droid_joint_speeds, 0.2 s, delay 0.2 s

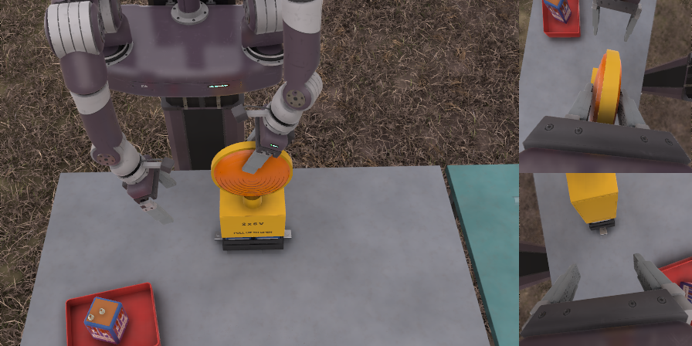R joints -8 24 62 94 99 25 -1, 320 -57 172, 0 43 -90, 100 1 1, 94. L joints 11 12 26 127 56 32 27, 319 139 327, 0 -44 -90, -100 0 0, 44. Torso joints 950. Base. Camera 1067 138 1266, -60 2 -80, 2 100 0

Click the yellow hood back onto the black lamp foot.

[0.00, 0.00, 0.00, 0.00, 0.00, 0.00, 0.00, 0.00, 0.01, 0.09, 0.22, -0.12, 0.26, -0.10, -0.31, 0.64, 0.000, 0.000, 0.000, 0.00]
